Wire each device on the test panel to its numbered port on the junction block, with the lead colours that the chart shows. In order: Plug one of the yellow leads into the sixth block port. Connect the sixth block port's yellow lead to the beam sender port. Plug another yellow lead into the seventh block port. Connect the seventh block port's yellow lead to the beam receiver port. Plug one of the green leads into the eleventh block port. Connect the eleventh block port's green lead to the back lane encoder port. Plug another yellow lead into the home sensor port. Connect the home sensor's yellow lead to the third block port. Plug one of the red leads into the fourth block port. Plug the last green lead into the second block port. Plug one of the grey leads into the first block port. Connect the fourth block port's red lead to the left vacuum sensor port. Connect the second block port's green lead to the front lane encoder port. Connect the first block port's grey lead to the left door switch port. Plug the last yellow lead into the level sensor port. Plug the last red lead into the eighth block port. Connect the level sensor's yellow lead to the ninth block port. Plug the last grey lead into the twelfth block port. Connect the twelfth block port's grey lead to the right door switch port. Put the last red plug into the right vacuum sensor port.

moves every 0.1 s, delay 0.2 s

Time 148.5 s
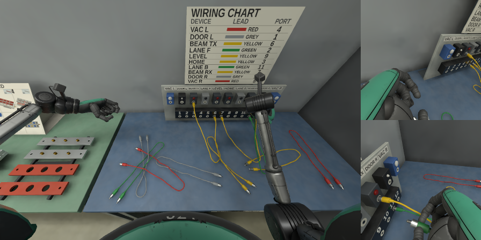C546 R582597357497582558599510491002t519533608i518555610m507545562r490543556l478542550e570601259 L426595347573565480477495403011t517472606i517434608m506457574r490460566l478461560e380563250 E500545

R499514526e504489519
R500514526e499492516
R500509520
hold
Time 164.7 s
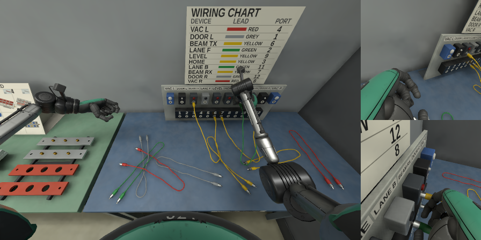C546 R581604380492584554600509500010t517530607i517564608m507544574r490540566l479539560e572592274 L426595347573565479477495403011t517472606i517434608m506457574r490460566l478461560e380563250 E500545

Ri500495500
Rt500501500i500495500
Rt500498499i500499499
Rt501505497i501494496m500500499r500500498l500501499
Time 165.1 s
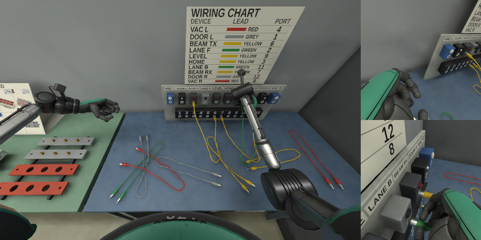C546 R581604380492583556600509501003t517533607i518559608m507544574r490540566l479539560e572592273 L426595347573565480477495403011t517472606i517434608m506457574r490460566l478461560e380563250 E500545

Rt502513493i503488492m500500497r500500497l501500497
R499500500t502517491i504484490l501501497
Ri502483489m500500497r500500497
Rt502517490i500481488m500500497r500500497l501501497
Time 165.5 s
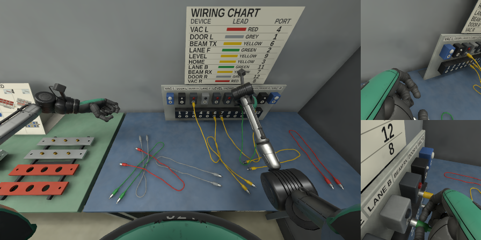C546 R581604380493583556600509500002t518534606i522558608m507544572r490540564l479539558e572592273 L426595347573565480477495403011t517472606i517434608m506457574r490460566l478461560e380563250 E500545

Rt503516491i503483490m500500497
Rt502513492i503486491m500500497r500500497l500500498
Rt502515491i503484490m500500497r500501497l500500498
Ri503485490m500500497l500500498
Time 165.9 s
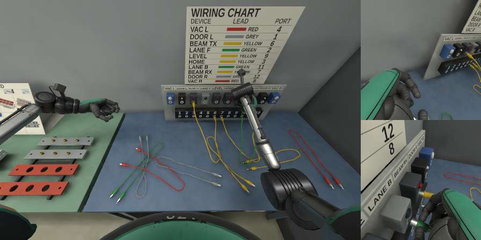C546 R581604380492583556600509501002t517534607i519557608m507544568r490540561l479540554e572592273 L426595347573565480477495403011t517472606i517434608m506457574r490460566l478461560e380563250 E500545

Rt502510494i502489494m500500497r500501497l500501498
Rt502508495i502491495m500500497l500501498
Rm500501498r500501498
Rr500502499l500501499
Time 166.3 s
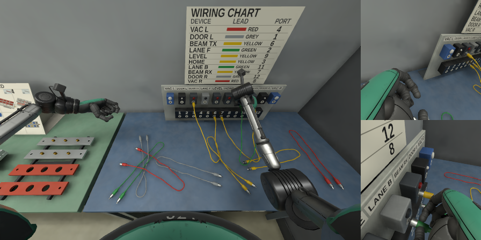C546 R580604380492583556600509501002t517534607i518557608m507544564r490541557l478541552e572592273 L426595347573565480477495403011t517472606i517434608m506457574r490460566l478461560e380563250 E500545

R501497502
R501495504
R501494506t501509495i501490494
R500496508t502511494i502488493
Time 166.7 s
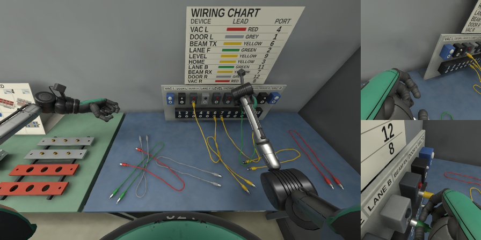C546 R581604380492583556600509501003t518534606i519557608m507545563r490543556l478542551e572592274 L426595347573565480477495403011t517472606i517434608m506457574r490460566l478461560e380563250 E500545

R499497510t502513493i503487492
R499498510t502515492i503485491
R499499509t503516491i503483489
R499499506t504518490i504482488
